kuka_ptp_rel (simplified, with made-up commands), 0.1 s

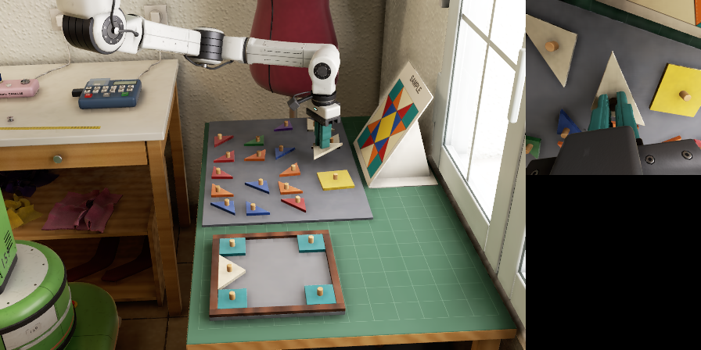R joints -53 66 83 69 -65 -88 -42, 873 136 805, 0 0 -100, 45 -89 0, 11. Torso joints 401. Base. Camera 653 -1467 1652, 3 86 -51, 100 -5 -3

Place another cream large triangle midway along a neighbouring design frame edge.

PTP_REL {A1 0.64, A2 -0.03, A3 1.04, A4 2.71, A5 -0.17, A6 -0.06, A7 -2.18}
GRIP(0.5)
